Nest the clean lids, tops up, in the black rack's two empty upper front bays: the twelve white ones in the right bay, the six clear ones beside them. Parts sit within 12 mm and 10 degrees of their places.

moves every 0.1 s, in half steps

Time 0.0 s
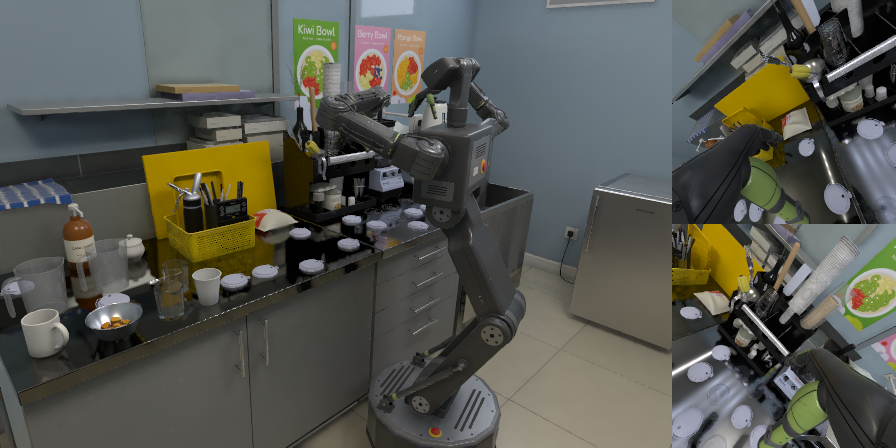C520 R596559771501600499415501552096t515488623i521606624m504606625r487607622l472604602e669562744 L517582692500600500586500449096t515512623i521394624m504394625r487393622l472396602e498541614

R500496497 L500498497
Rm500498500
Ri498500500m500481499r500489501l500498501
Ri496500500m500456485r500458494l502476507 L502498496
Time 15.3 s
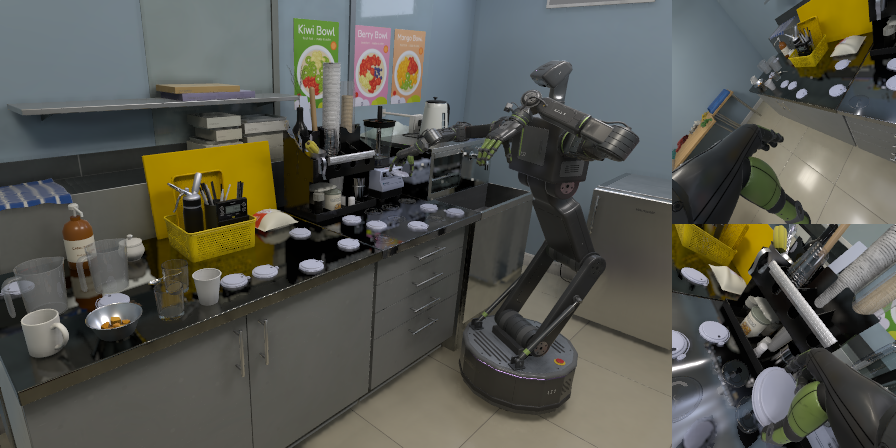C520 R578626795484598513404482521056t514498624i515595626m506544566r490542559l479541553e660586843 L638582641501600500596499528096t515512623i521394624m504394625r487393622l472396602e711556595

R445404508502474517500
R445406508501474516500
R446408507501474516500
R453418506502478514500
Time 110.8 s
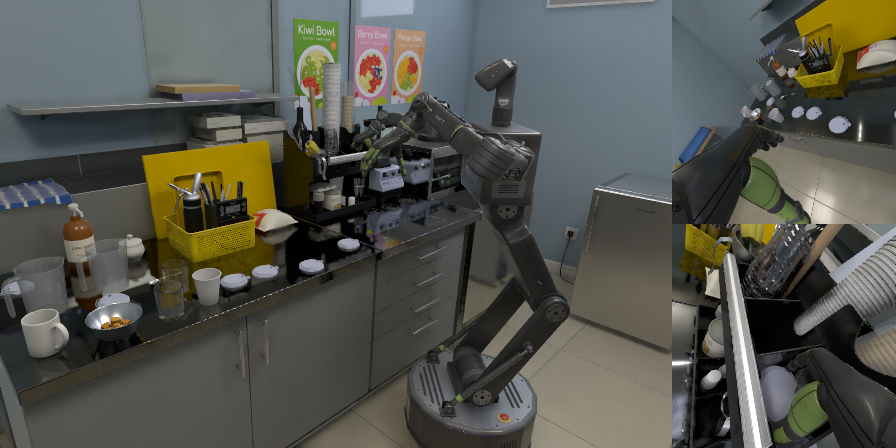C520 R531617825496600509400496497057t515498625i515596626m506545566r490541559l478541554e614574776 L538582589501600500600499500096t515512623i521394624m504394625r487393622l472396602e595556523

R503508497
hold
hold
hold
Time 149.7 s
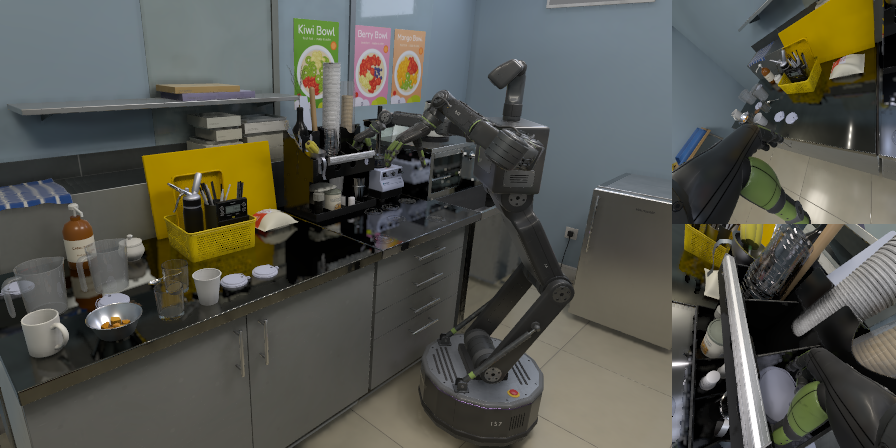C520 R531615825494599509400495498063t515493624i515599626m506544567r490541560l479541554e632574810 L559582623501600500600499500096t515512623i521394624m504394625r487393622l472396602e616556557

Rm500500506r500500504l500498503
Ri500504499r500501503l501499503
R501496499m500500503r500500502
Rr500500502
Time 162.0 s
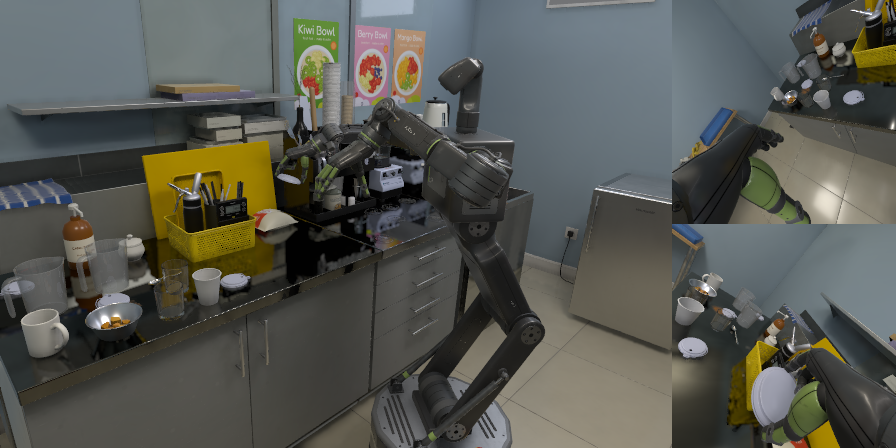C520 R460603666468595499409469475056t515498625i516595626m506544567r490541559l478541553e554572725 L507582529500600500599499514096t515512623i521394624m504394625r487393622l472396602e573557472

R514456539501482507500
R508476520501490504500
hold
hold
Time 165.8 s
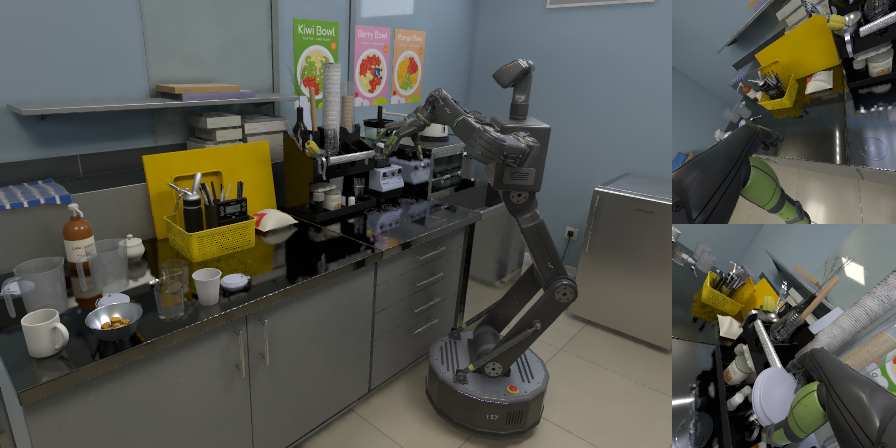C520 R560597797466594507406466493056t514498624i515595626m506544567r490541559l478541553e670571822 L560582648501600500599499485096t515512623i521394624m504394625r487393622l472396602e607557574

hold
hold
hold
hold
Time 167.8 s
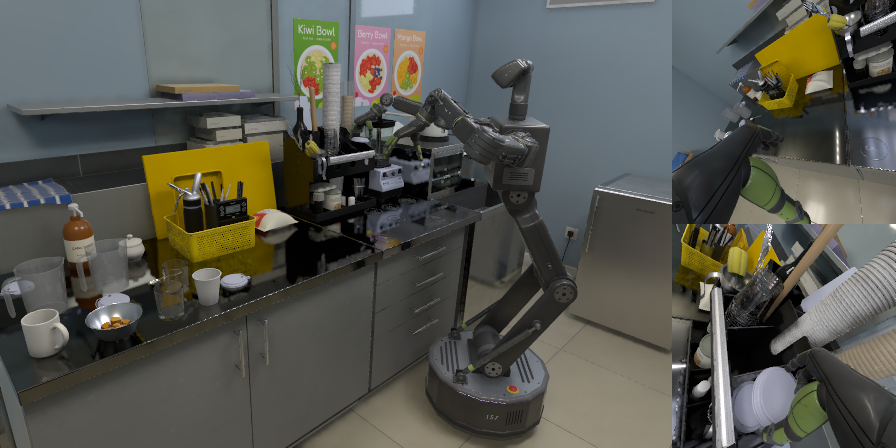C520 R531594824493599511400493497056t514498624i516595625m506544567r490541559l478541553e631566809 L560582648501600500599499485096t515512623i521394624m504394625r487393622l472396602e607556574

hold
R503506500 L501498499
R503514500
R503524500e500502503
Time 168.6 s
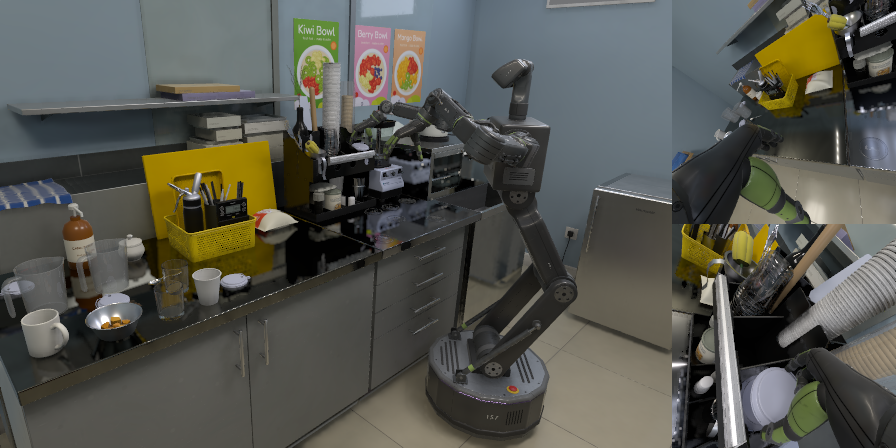C520 R531604825494599511400494497056t516498625i515595625m506544567r490541559l478541553e632569810 L560582648501600500599499485096t515512623i521394624m504394625r487393622l472396602e607556574

R500552500497500497500
R500544500
R501528499
R504510499t499506501i500494501
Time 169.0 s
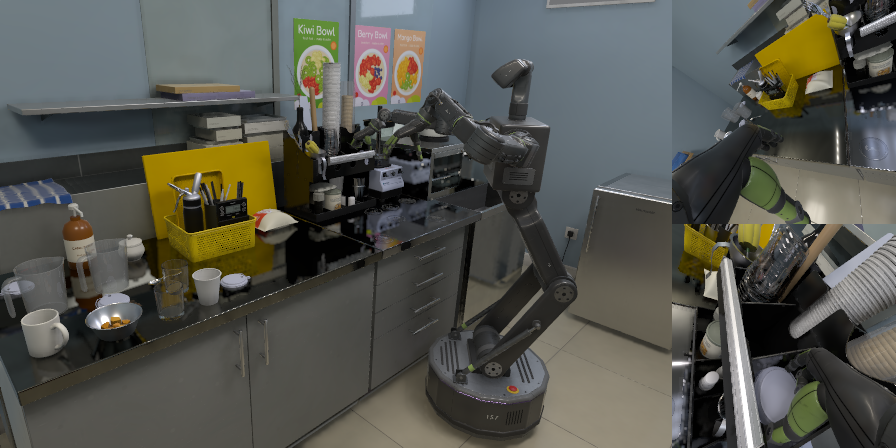C520 R531613825495599509400495497056t516498625i515595625m506544567r490541559l478541553e632573810 L560582648501600500599499485096t515512623i521394624m504394625r487393622l472396602e607556574

hold
hold
hold
hold
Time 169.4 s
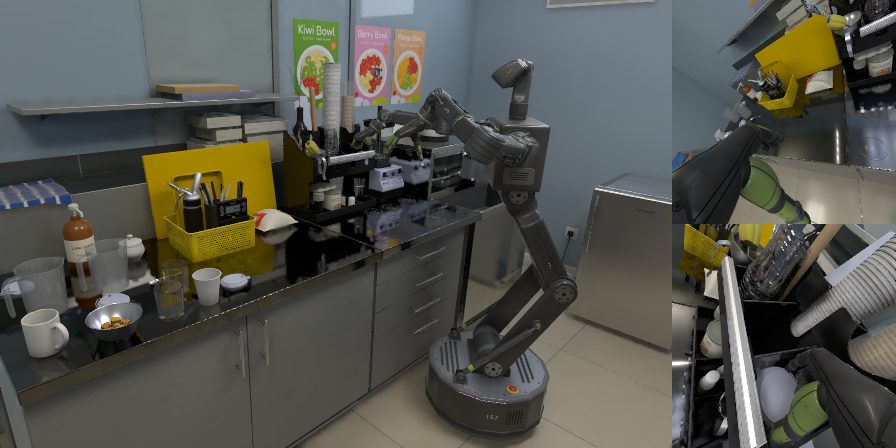C520 R531614825495599509400495498056t515498625i515595625m506544567r490541559l478541553e632573810 L560582648501600500599499485096t515512623i521394624m504394625r487393622l472396602e607556574

hold
hold
R501496499
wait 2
Rt500505501i500495501
Rt500502500i500498500
R503496497t500499500i500501500
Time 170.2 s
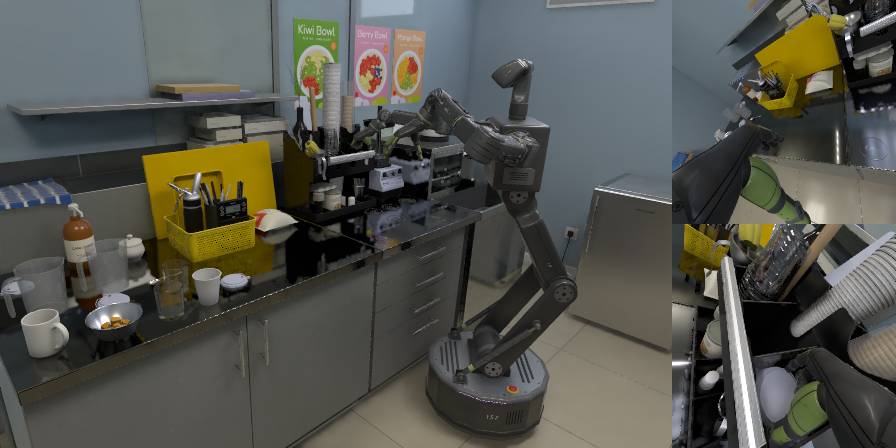C520 R531614825495599509400495498057t515498625i515596625m506544567r490541559l478541553e632573810 L560582648501600500599499485096t515512623i521394624m504394625r487393622l472396602e607556574

Rt500497500i500503500
R501496499t500496500i500505500
Rm500500501r500500501l500500501
Rt500498500i500502500m500500504r500500502
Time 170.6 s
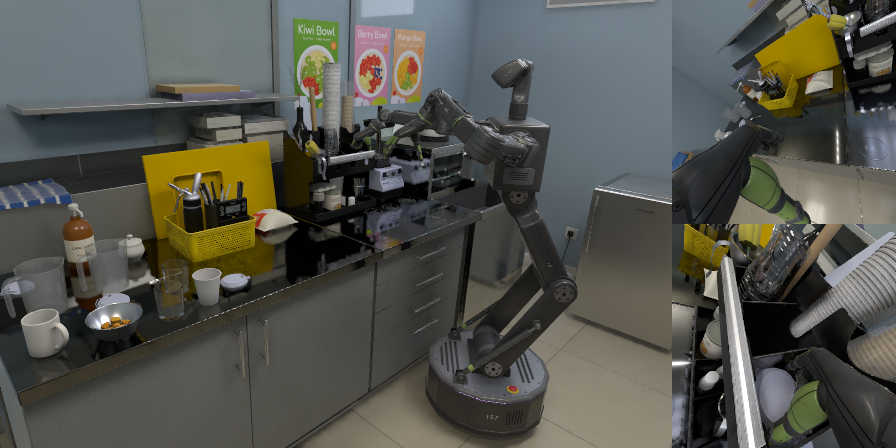C520 R531614825495599509400495498064t515494625i515601625m506544567r490541560l478541554e632573810 L560582648501600500599499485096t515512623i521394624m504394625r487393622l472396602e607556574

Rm500500505l500500502
Rt500499500r500500502
Rm500500502r500500502l500500502
R504496499r500500502
R504494499
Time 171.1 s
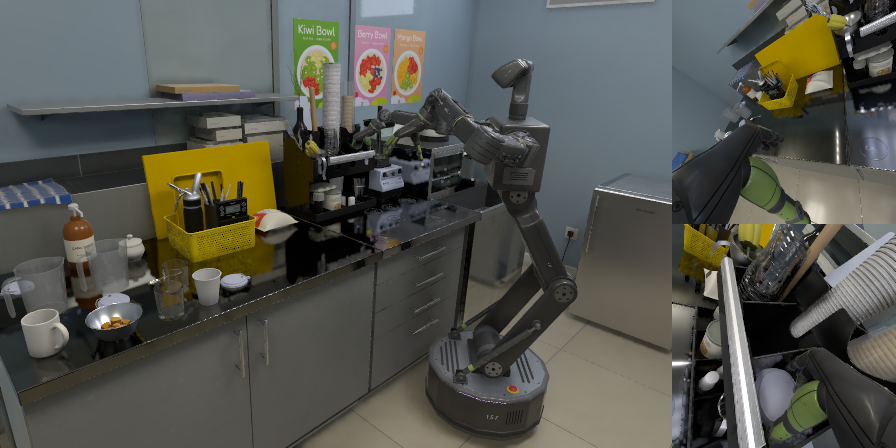C520 R531613825495599509400495498064t515493625i515600625m506544572r490541563l478541556e632573810 L560582648501600500599499485096t515512623i521394624m504394625r487393622l472396602e607556574

R501488499r500499501l500499501
R501468499t500498500r500499501
R504446496l501499501
R510422490
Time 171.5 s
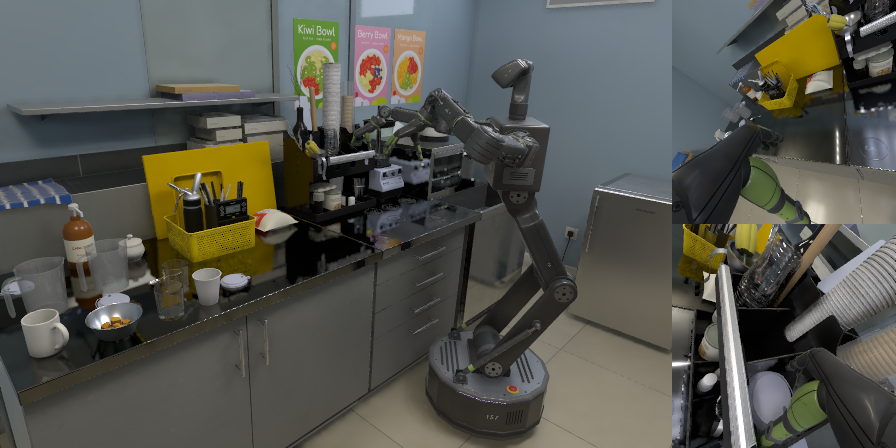C520 R531607825495599509400495498064t516493625i515600625m506544572r490540564l478540557e631571810 L560582648501600500599499485096t515512623i521394624m504394625r487393622l472396602e607556574

R519412482500500503500e508460506
R536438466498500510500e546482525
R554474449498498516500m500500501r500500501l500499501e579508540
R568498438499496520500m500500502l500500501
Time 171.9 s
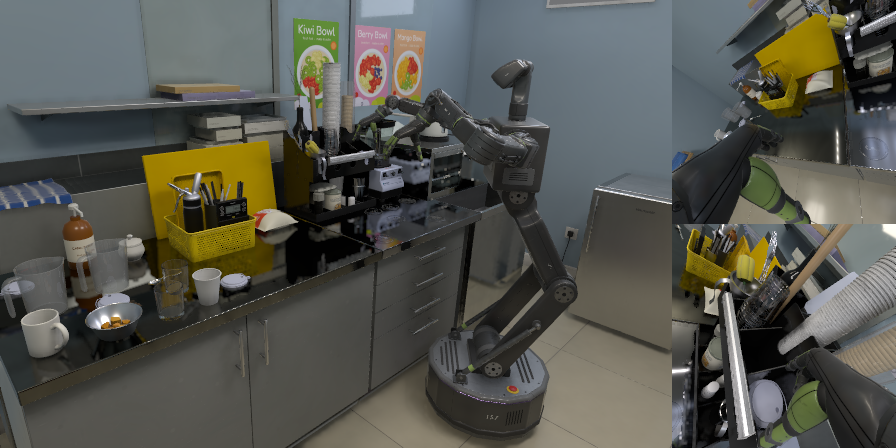C520 R538595818489599509401489497065t515492624i515600625m506544572r490540564l479539558e641568815 L560582648501600500599499485096t515512623i521394624m504394625r487393622l472396602e607556574

R573502429499496523500r500500502l500500501
R576512423498496521500
R573508423498496521500l501500501
R563506435498496518500
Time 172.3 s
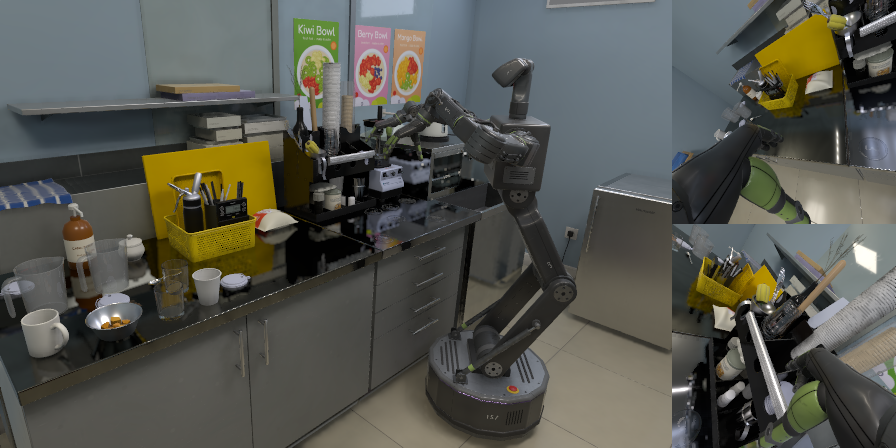C520 R553596803472596508404472495065t515492624i515600625m506544574r490540566l479539559e662570822 L560582648501600500599499485096t515512623i521394624m504394625r487393622l472396602e607556574

R544504453498498513500
R525502474498498507500
R510502488
R503500497
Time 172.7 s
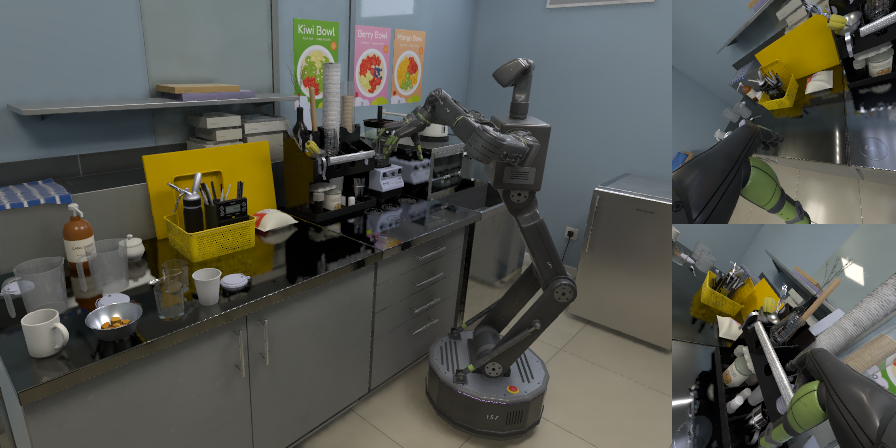C520 R559597796465593507406466494065t515492624i515600625m506544574r490540566l479539559e669571822 L560582648501600500599499485096t515512623i521394624m504394625r487393622l472396602e607556574

hold
hold
B501501500
B503505500
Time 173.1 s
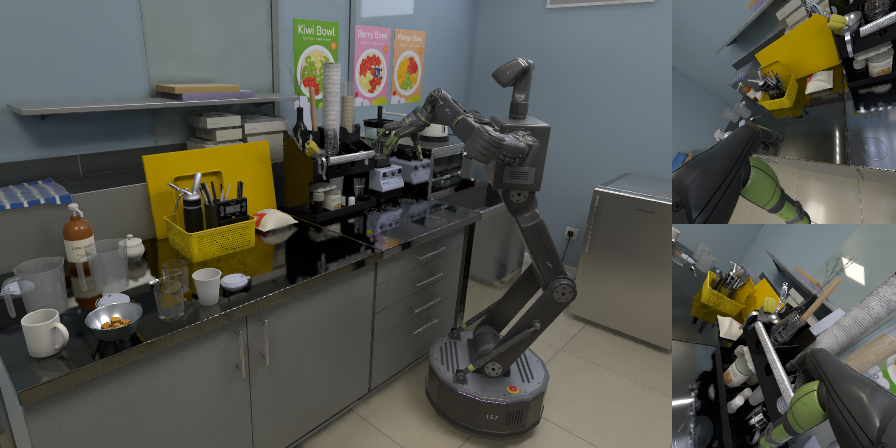C520 R558597796466594507406466494065t515492624i515600625m506544574r490540566l479539559e669571822 L560582648501600500599499485096t515512623i521394624m504394625r487393622l472396602e607556574

B507511500
B510517500
B514523500
B517528500
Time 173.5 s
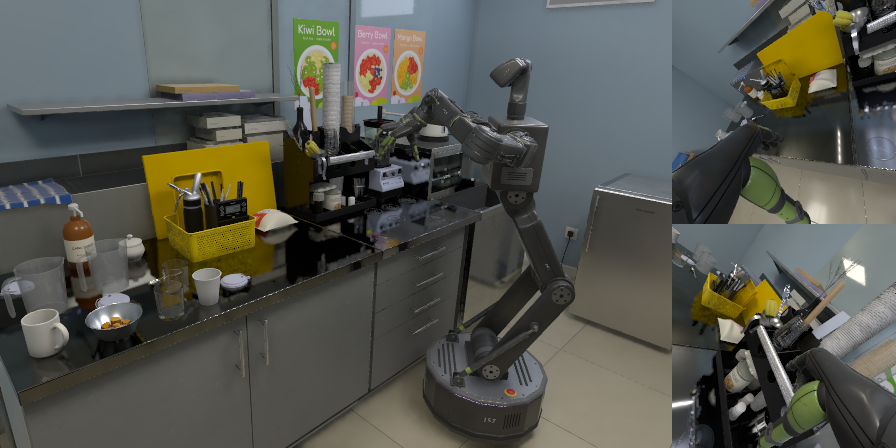C520 R554597790466594507406466494065t515492624i515600625m506544574r490540566l479539559e663571816 L555582642500600500599500485096t515512623i521394624m504394625r487393622l472396602e602556568

B521534501
B523538501
B526542500
B528546500
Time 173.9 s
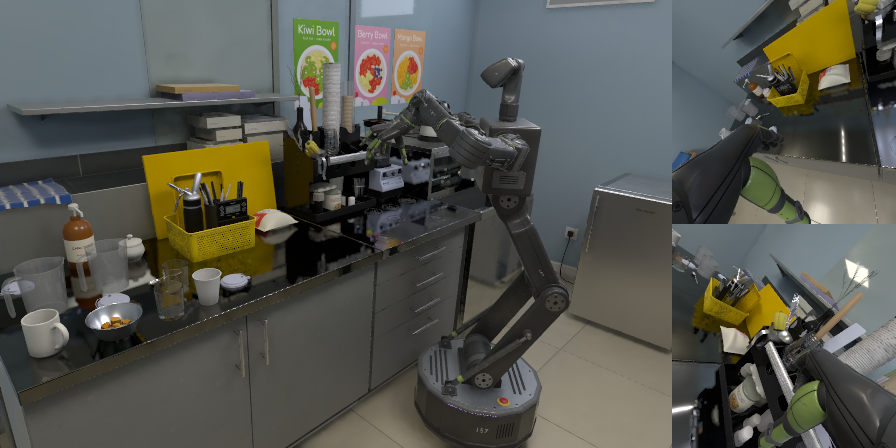C520 R541597776466594507406466493065t515492624i515600625m506544574r490540566l479539559e651571802 L543582628501600500599499485096t515512623i521394624m504394625r487393622l472396602e589556554

B531551500
B533554501
B534556501
B535558500
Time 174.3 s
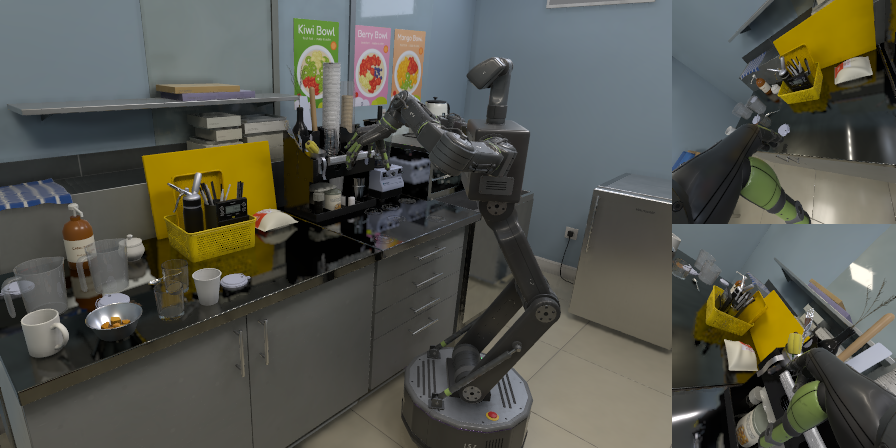C520 R523597755466594507406466493065t515492624i515600625m506544574r490540566l479539559e633571781 L525582607501600500599499485096t515512623i521394624m504394625r487393622l472396602e572556533

B537560500
B538562500
B538562501
B538562501
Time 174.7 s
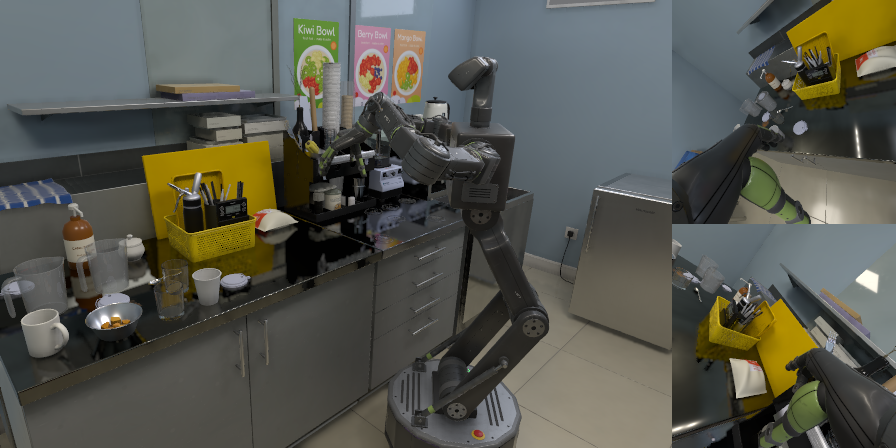C520 R502597731466594507406466493065t515492624i515600625m506544574r490540566l479539559e613571758 L505582583501600500599499485096t515512623i521394624m504394625r487393622l472396602e552556510

B538561501
B537560500
B536559500
B534557500
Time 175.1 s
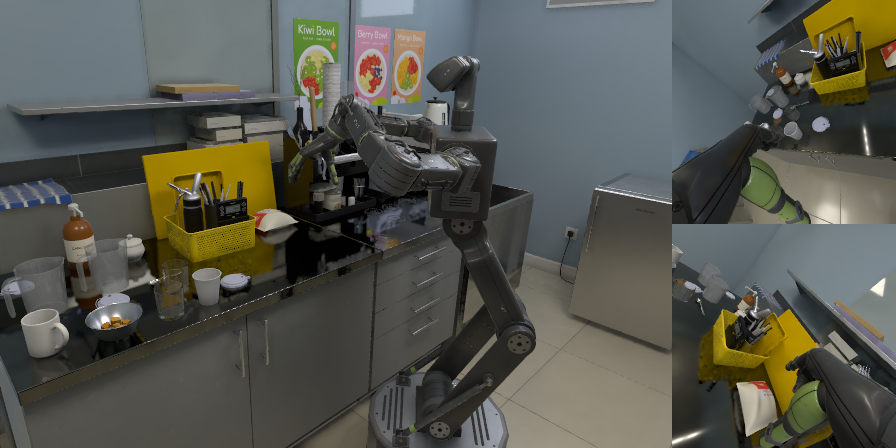C520 R482597707466594507406466493065t515492624i515600625m506544574r490540566l479539559e592571734 L485582559501600500599499485096t515512623i521394624m504394625r487393622l472396602e532556486

B533554501
B531551501
B529547500
B526543500
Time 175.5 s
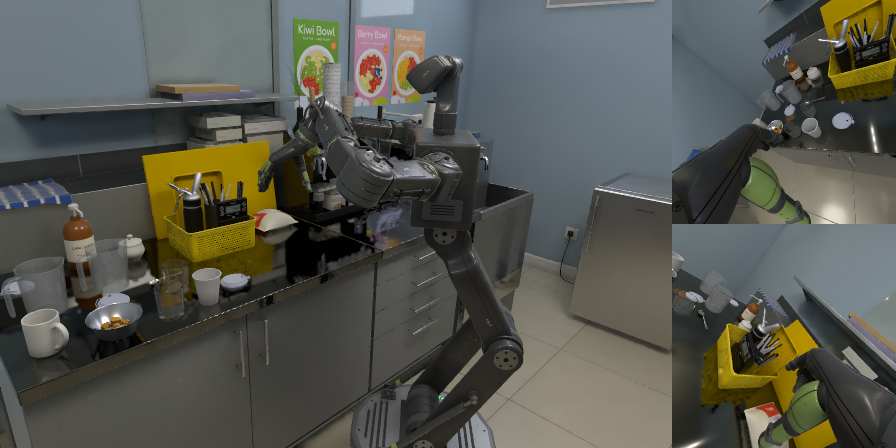C520 R465597687466594507406466493065t515492624i515600625m506544574r490540566l479539559e575571714 L468582539501600500599499485096t515512623i521394624m504394625r487393622l472396602e515556466

B524539500
B521534500
B518529500
B514523501
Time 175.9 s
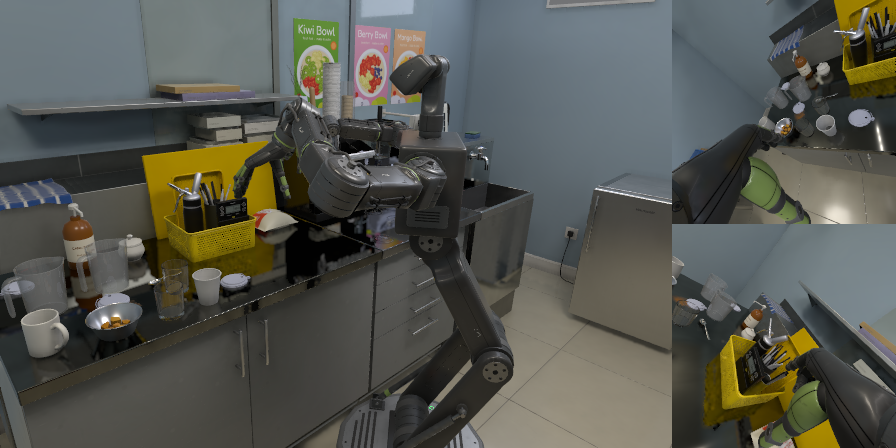C520 R453597673466594507406466493065t515492624i515600625m506544574r490540566l479539559e564571701 L456582525501600500599499485096t515512623i521394624m504394625r487393622l472396602e503556452

B511518500
B507512500
B504507500
hold
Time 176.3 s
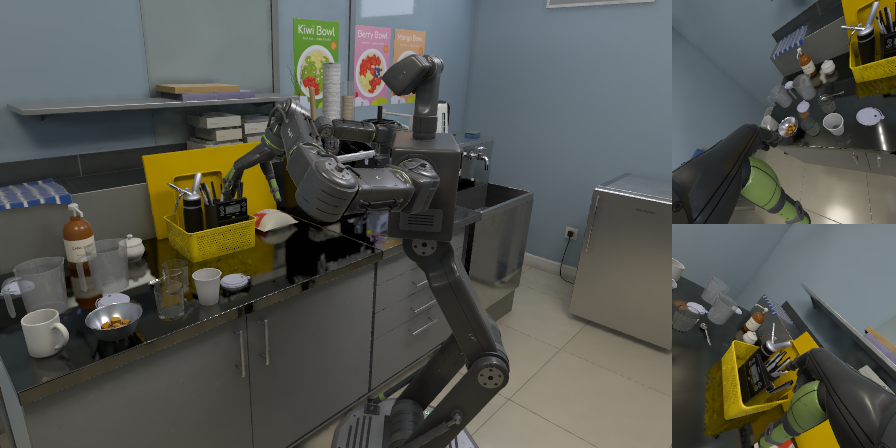C520 R449597668466594507406466493065t515492624i515600625m506544574r490540566l479539559e559571695 L452582520501600500599499485096t515512623i521394624m504394625r487393622l472396602e499556447

hold
hold
hold
hold
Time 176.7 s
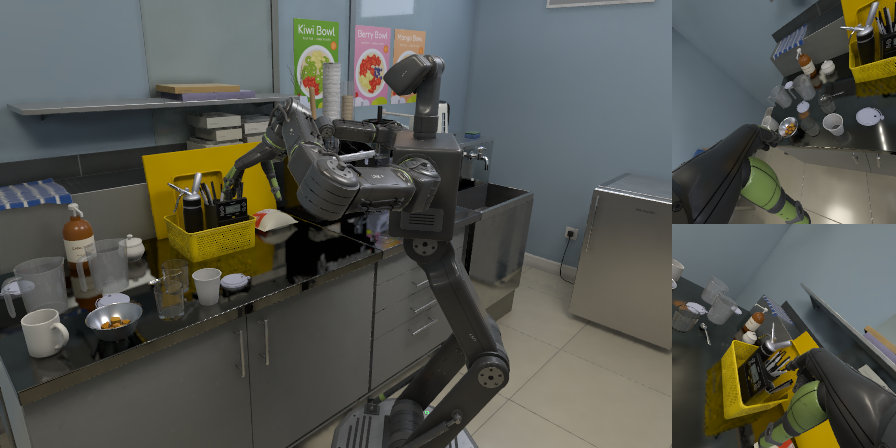C520 R449597669466594507406466493065t515492624i515600625m506544574r490540566l479539559e559571695 L452582521500600500599500485096t515512623i521394624m504394625r487393622l472396602e499556447

hold
hold
hold
hold
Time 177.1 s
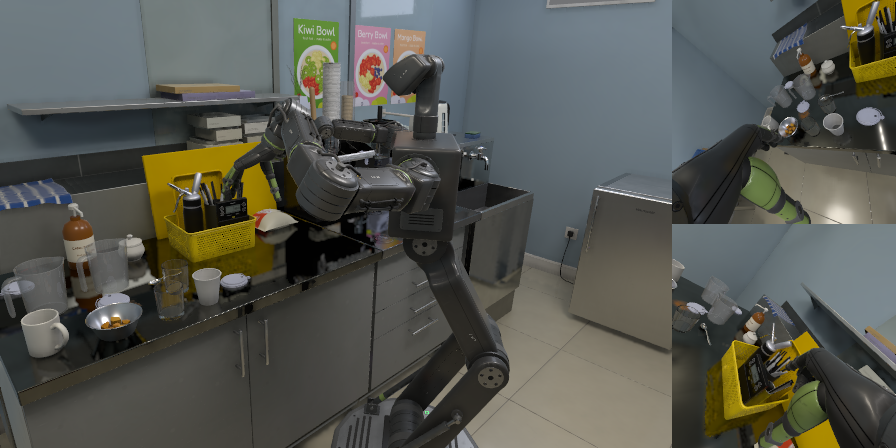C520 R449597668466594507406466493065t515492624i515600625m506544574r490540566l479539559e559571695 L452582520501600500599499485096t515512623i521394624m504394625r487393622l472396602e499556447

R496502484499506499500t500496499i500505498
R487506466499512496500
R474514437497518491500
R466520414496526490500
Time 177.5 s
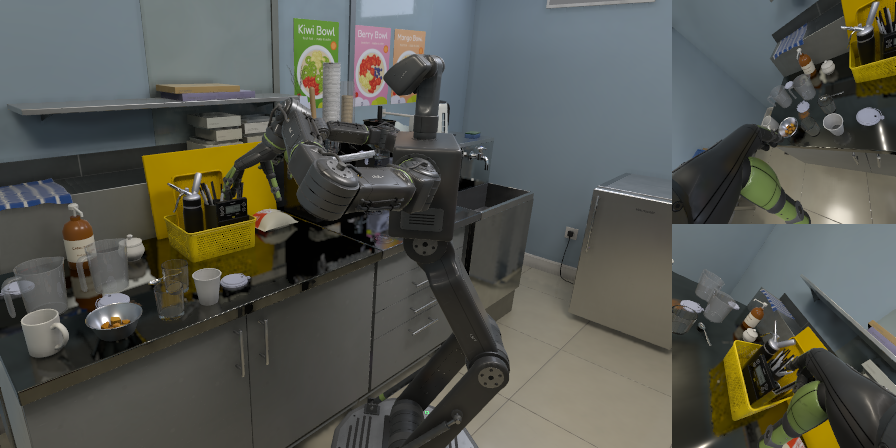C520 R445600659471595508405470504069t515488623i515601625m506544574r490540566l479539559e551572694 L452582520500600500599500485096t515512623i521394624m504394625r487393622l472396602e499556447

R460524403496532487500
R459524401496534487500
R460522400496534487500e372504434
R462522401495534489500e378498423
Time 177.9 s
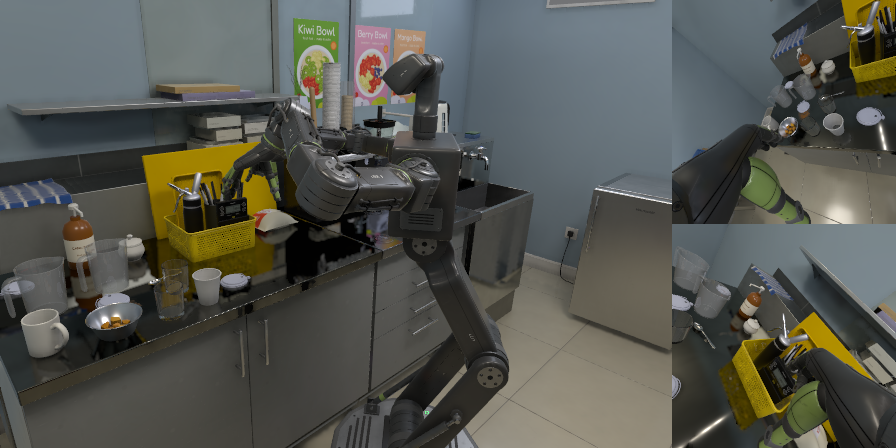C520 R436606638482598511406480528070t515488623i515601625m506544574r490540566l479539559e524574684 L452582520501600500599499485096t515512623i521394624m504394625r487393622l472396602e499556447

R460522403495534489500
R460526403496534487500
R460522403496534487500
R462528404496534487500
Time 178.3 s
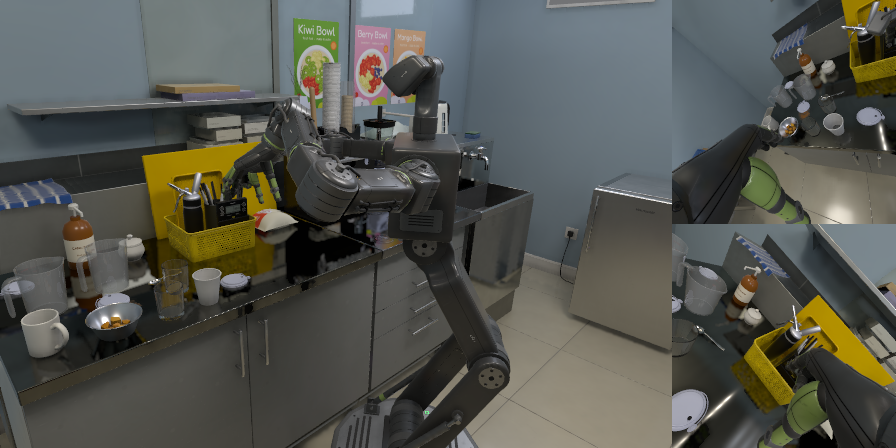C520 R427612617495599511415490552070t515488623i515601625m506544574r490540566l479539559e501575663 L452582520500600500599500485096t515512623i521394624m504394625r487393622l472396602e499556447

R464536413495532489500
R467544421495532489500e451508390
R474556434496526490500e465518399
R479568446496520493500e478530413
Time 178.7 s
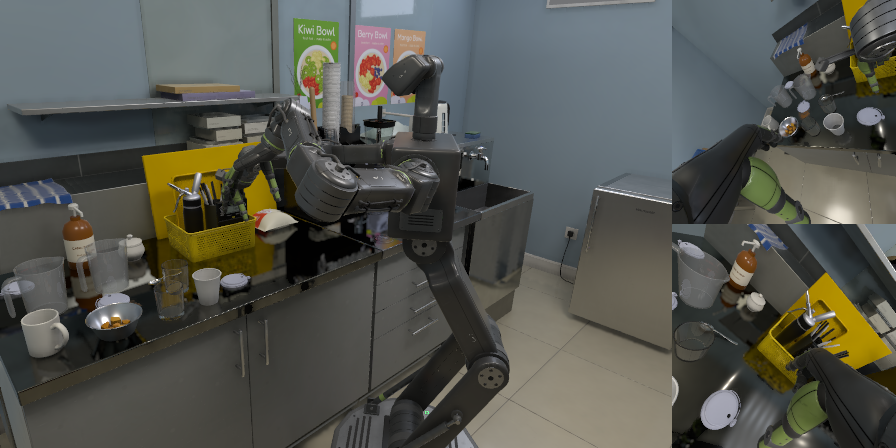C520 R421623600506600508428499570070t515488623i515601625m506544574r490540566l479539559e489578639 L452582520501600500599499485096t515512623i521394624m504394625r487393622l472396602e499556447

R486588461e490542437
R491600479500504500500e500548456
R497604491e505550470
R501604499e509550478
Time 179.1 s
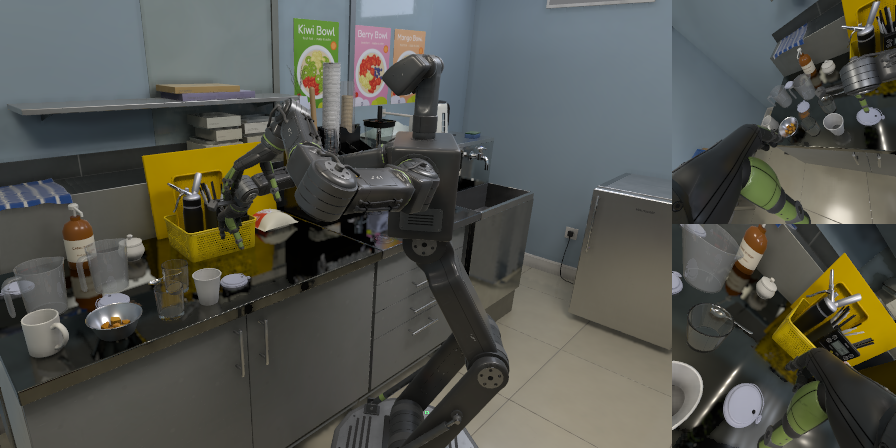C520 R419645595507600507431500572070t515488623i515601625m506544574r490540566l479539559e489588628 L452582520501600500599499485096t515512623i521394624m504394625r487393622l472396602e499556447

R501604501e512550478
R501596501
R503572503
R504544502
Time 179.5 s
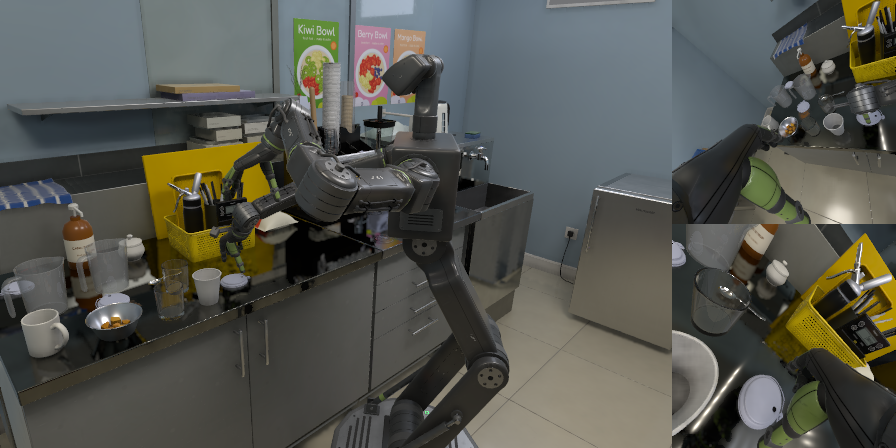C520 R419663595507600507431500572070t515488623i515601625m506544574r490540566l479539559e491597624 L452582520501600500599499485096t515512623i521394624m504394625r487393622l472396602e499556447

R503520503
hold
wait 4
R503498503
R503498506
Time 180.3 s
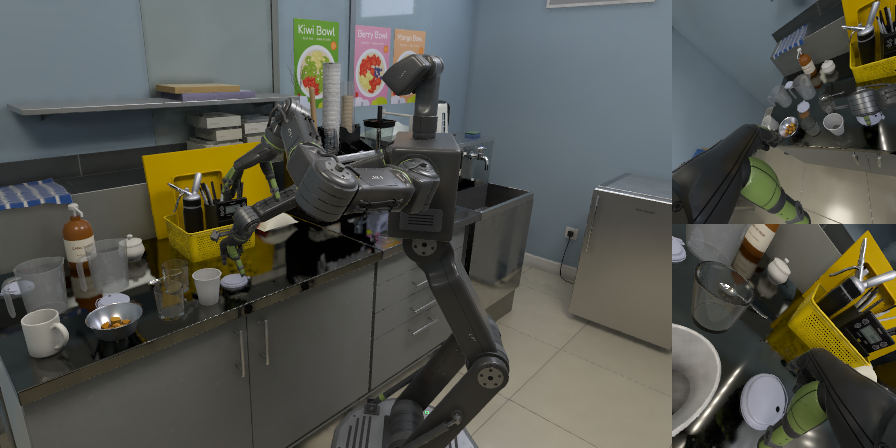C520 R419665595507600507431500572070t515488623i515601625m506544574r490540566l479539559e491599623 L452582520501600500599499485096t515512623i521394624m504394625r487393622l472396602e499556447

hold
hold
R503496500
R503498500
R503510500
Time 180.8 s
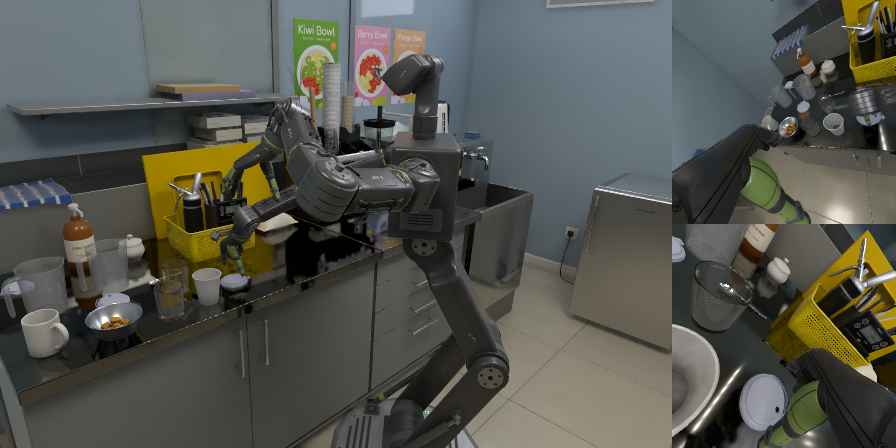C520 R419665596507600507431500572070t515488623i515601625m506544574r490540566l479539559e491599623 L452582520501600500599499485096t515512623i521394624m504394625r487393622l472396602e499556447

R504526502500498500500
R506536503
R504540504
R503536503499498501500
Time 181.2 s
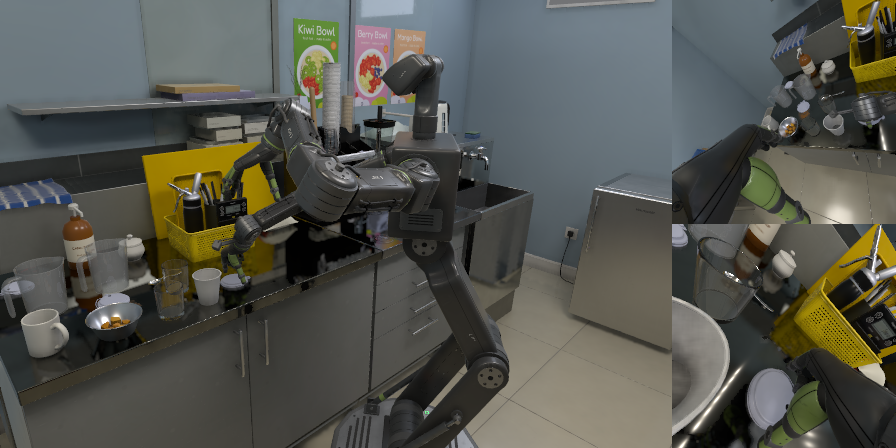C520 R419674596507600507430500571070t515488623i515601625m506544574r490540566l479539559e493602621 L452582520501600500599499485096t515512623i521394624m504394625r487393622l472396602e499556447

R501524501
R504512502
R504502502501500501500
Ri500505498
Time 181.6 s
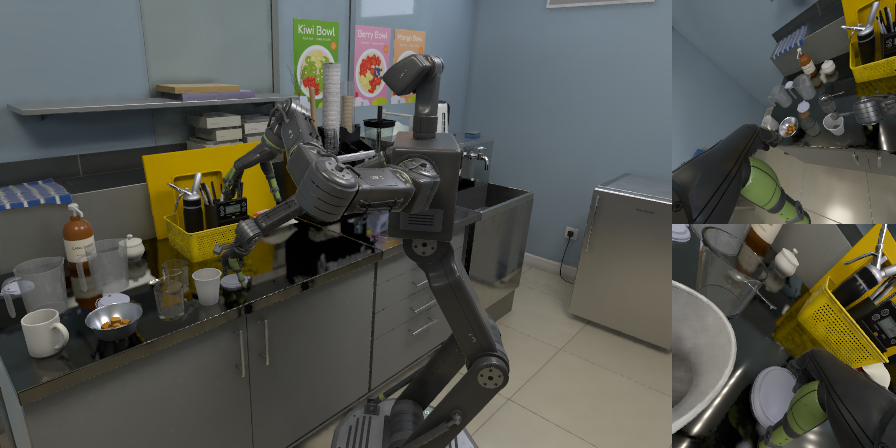C520 R419676596506600507429499571070t515488623i515602625m506544574r490540566l479539559e493604620 L452582520501600500599499485096t515512623i521394624m504394625r487393622l472396602e499556447

Ri500506498
Rt500505501i500496500
R504496502t500512502i500488501
R504494502t500516501i500488501
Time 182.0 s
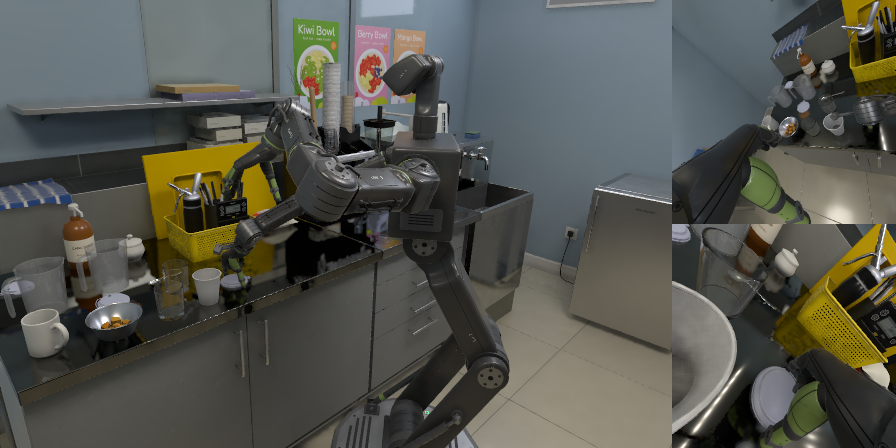C520 R419676596506600507429499571060t515495624i515596626m506544574r490540566l479539559e493604620 L452582520501600500599499485096t515512623i521394624m504394625r487393622l472396602e499556447

Ri500491500
R501498501t500502501i500501501r500500499
Rt500503502i500497502m500500497r500500497l500500498
Rt500503501
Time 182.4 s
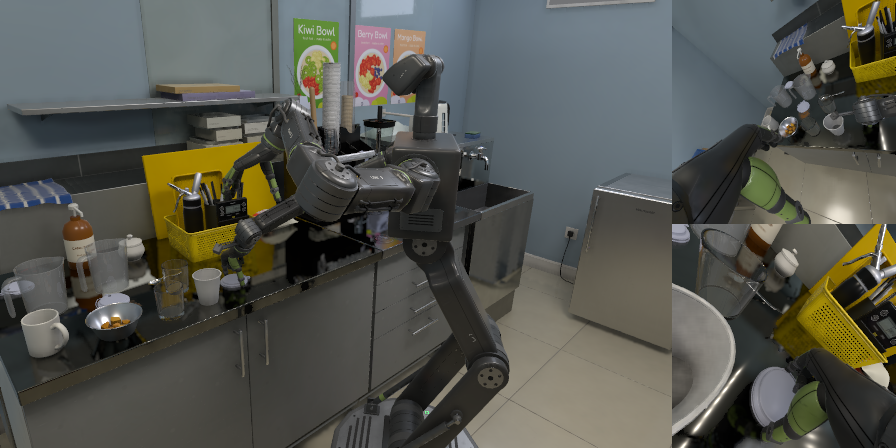C520 R419676596506600507429499571057t515498625i514596626m506544572r490540564l479540558e493604620 L452582520501600500599499485096t515512623i521394624m504394625r487393622l472396602e499556447

R504496502t501505500i501493500m500500497r500500497l500500497
R504486502i501494500m500500497r500500497
R504470502m500500497r500500497l500500498
R501440501t500506501i500496501m500500497l500501498e488470519
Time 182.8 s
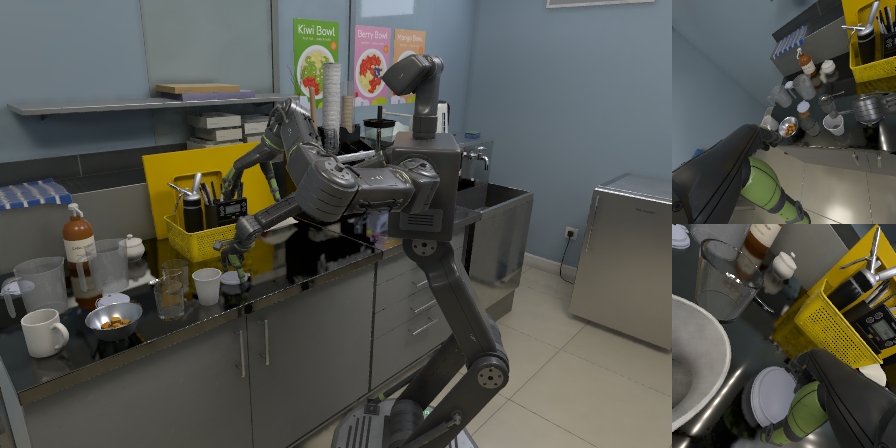C520 R419671596506600507429499571057t515497624i515595626m506544569r490540561l479540555e493603621 L452582520501600500599499485096t515512623i521394624m504394625r487393622l472396602e499556447

R503414503m500500497r500501498l500501498e485458528
R503396500e485452528
R504390502i500494501e485448525
R503386500
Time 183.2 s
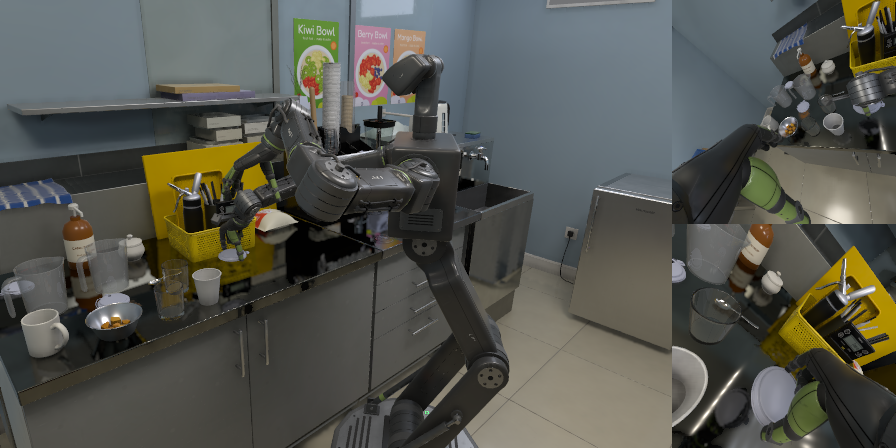C520 R419649596505600507430499571057t515498625i515595626m506544566r490541560l478541554e490593628 L452582520501600500599499485096t515512623i521394624m504394625r487393622l472396602e499556447

R504386502
R507388510
R511392520500498500500
R520404536501492501500
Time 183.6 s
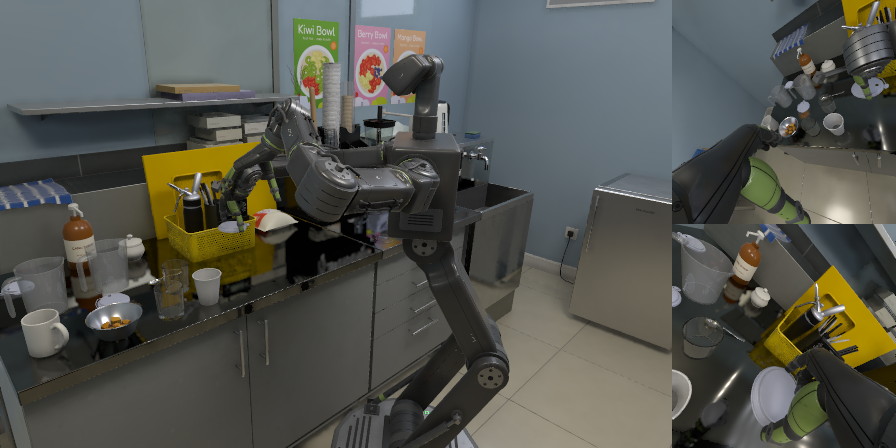C520 R420626598505600507429498570057t515498625i515595626m506544566r490541560l478541554e489582634 L452582520501600500599499485096t515512623i521394624m504394625r487393622l472396602e499556447

R528418553501484504500e515462571
R533434570503476509500e531470594
R537448580503468511500e545482606
R543462589503466511500e563488614
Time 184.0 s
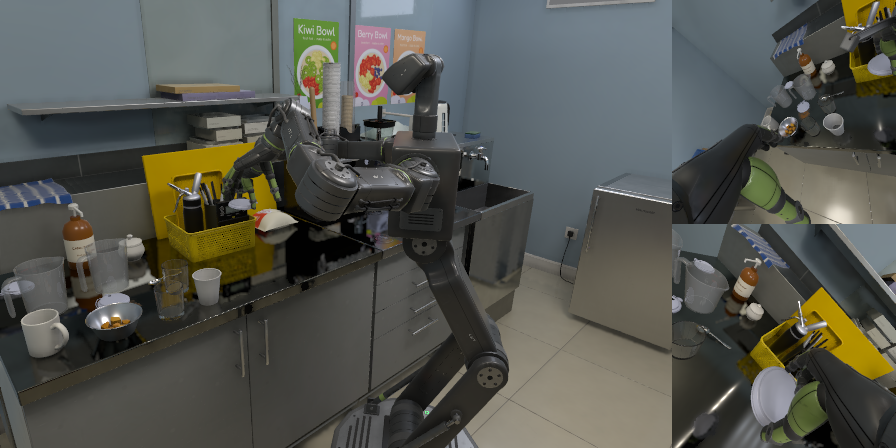C520 R427613614496599509417492554057t515498625i515595626m506544566r490541560l478541554e495576654 L452582520501600500599499485096t515512623i521394624m504394625r487393622l472396602e499556447

R547470596504466510500
R547472599504466510500
R548476598504466510500
R547474599503466511500
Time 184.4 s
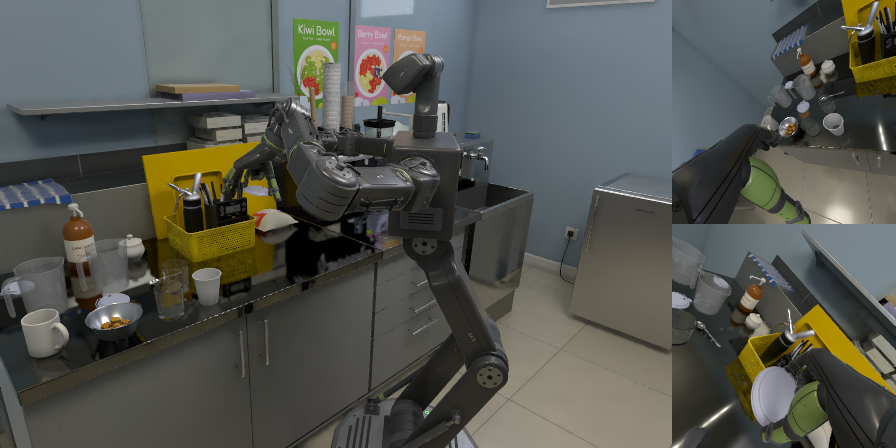C520 R436607635486598510406483531057t515498625i515595626m506544566r490541560l478541554e515575677 L452582520501600500599499485096t515512623i521394624m504394625r487393622l472396602e499556447

R548474600503466511500
R548476600503468511500
R547474602504468513500
R545474600504466510500
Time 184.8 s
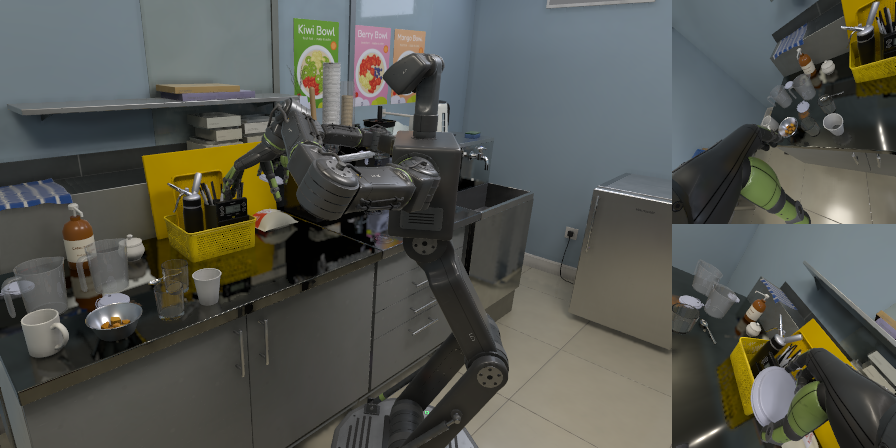C520 R446602657475597508403475506057t515498625i515595626m506544566r490541560l478541554e542574692 L452582520501600500599499485096t515512623i521394624m504394625r487393622l472396602e499556447

R547474599504466510500
R545476597503468511500
R541476590503470511500
R532478569504476510500
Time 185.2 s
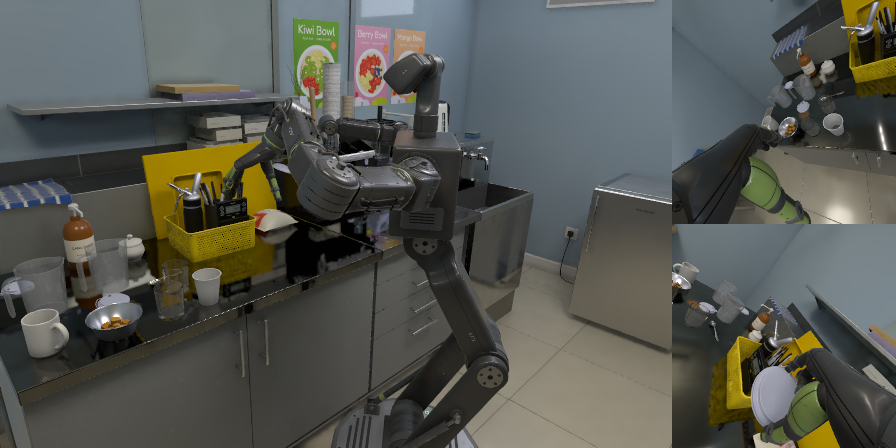C520 R454597677467594503407467484057t515498625i515595626m506544566r490541560l478541554e565570696 L452582520501600500599499485096t515512623i521394624m504394625r487393622l472396602e499556447

R521486543503484506500
R509492519500492503500
hold
hold
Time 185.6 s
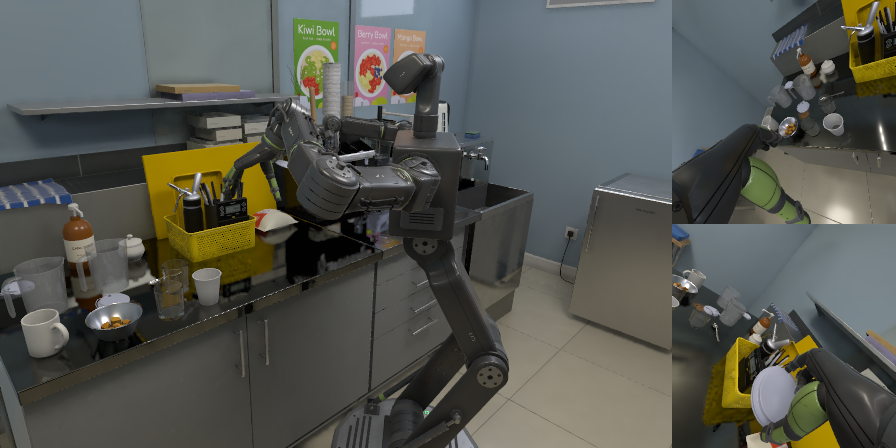C520 R456596681464593501409465479057t515498625i515595626m506544566r490541560l478541554e570569695 L452582520501600500599499485096t515512623i521394624m504394625r487393622l472396602e499556447

hold
R503498497
hold
R503500497
R503500494
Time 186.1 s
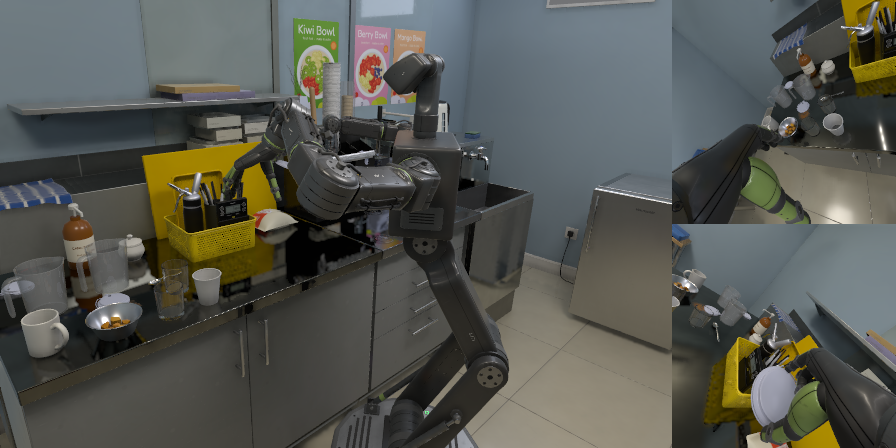C520 R456597681465594501408466479057t515498625i515595626m506544566r490541560l478541554e570569695 L452582520501600500599499485096t515512623i521394624m504394625r487393622l472396602e499556447

hold
hold
hold
B499498500
B497493499
